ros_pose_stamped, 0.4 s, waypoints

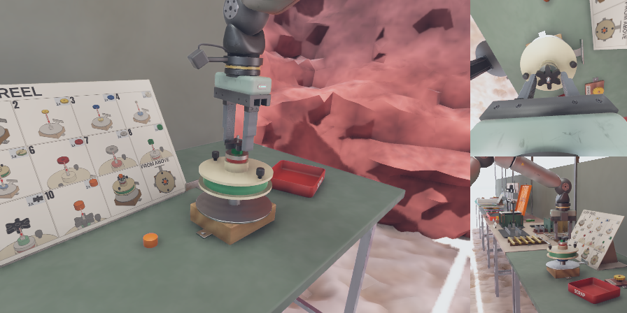R 620 14 175, 0 0 -100, 99 -17 0, 50. Camera 243 425 333, 64 -69 -32, -72 -69 6
pose: {position: {x: 0.6205, y: 0.0142, z: 0.1749}, orientation: {x: -0.766, y: -0.643, z: -0.002, w: 0.000}}
gripper: {position: 0.0496}

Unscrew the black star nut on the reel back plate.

pose: {position: {x: 0.6205, y: 0.0142, z: 0.1748}, orientation: {x: -0.415, y: -0.910, z: -0.002, w: 0.001}}
gripper: {position: 0.0397}
